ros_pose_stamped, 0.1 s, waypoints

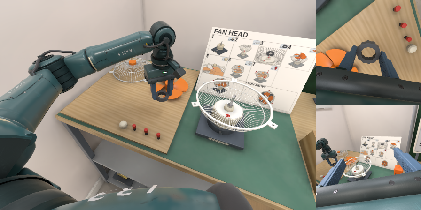R 336 -330 1255, 86 50 -7, 50 -86 8, 110. L 495 180 988, 0 -2 -100, -70 72 -1, 50. Base. Head 23 45. Camera 105 32 1342, 66 28 -70, 39 -92 0
right_pose: {position: {x: 0.3360, y: -0.3298, z: 1.2551}, orientation: {x: -0.698, y: -0.218, z: -0.665, w: 0.150}}
right_gripper: {position: 0.1100}
left_pose: {position: {x: 0.4949, y: 0.1802, z: 0.9879}, orientation: {x: 0.375, y: -0.927, z: 0.008, w: 0.006}}
left_gripper: {position: 0.0503}
base: {forward: 0.0000, left: 0.0000, turn_left: 0.000}
head: {pan: 0.399, tilt: 0.778}

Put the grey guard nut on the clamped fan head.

right_pose: {position: {x: 0.3360, y: -0.3299, z: 1.2551}, orientation: {x: -0.698, y: -0.218, z: -0.665, w: 0.150}}
left_pose: {position: {x: 0.5096, y: 0.0907, z: 1.0401}, orientation: {x: 0.503, y: -0.864, z: 0.011, w: 0.006}}
left_gripper: {position: 0.0404}
base: {forward: 0.0006, left: -0.0003, turn_left: -0.001}
head: {pan: 0.382, tilt: 0.777}
